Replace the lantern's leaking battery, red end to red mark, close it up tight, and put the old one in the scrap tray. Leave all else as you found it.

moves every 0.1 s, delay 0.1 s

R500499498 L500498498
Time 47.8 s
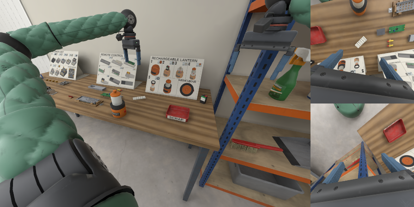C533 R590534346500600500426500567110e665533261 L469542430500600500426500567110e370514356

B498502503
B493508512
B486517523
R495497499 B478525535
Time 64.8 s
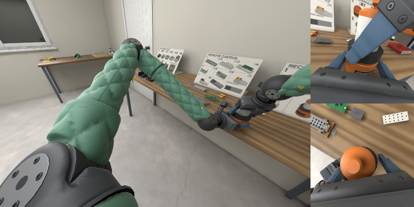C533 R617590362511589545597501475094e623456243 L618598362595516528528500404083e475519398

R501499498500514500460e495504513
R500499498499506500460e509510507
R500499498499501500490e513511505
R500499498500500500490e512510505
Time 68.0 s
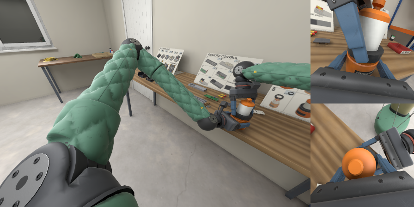C533 R616590360506589455401500489082e657523267 L618598361595516527527500404083e474519398

hold
R500499499500500500500
hold
hold
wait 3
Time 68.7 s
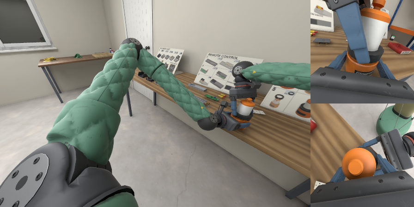C533 R616590360507589455401500485082e657523267 L618598361595516527528500404083e474519398

hold
hold
R500499498
R500499498500500500514
R500498498500500500512
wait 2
R499499499500502500500
R498500500501507500500
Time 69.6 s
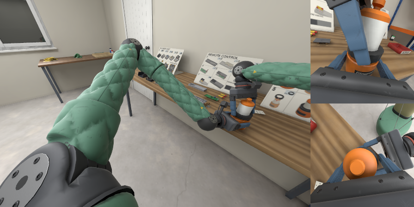C533 R616589360507589455401500486094e657523267 L618598361595516527528500404083e474519398

R498500500501518500500
R499499499501533500500e506510496
R499499499501546501500
R499498499500553501500e515508482
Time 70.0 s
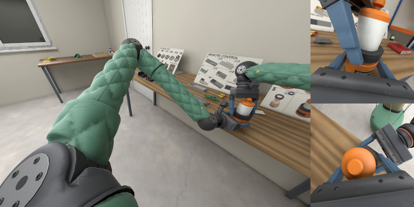C533 R616590360495589455401500511094e658524265 L618598361595516527528500404083e474519398

R499499499500556501500
R499498500500556500500e518501471
R500499500500556501500
R500497500500558501500e518494462
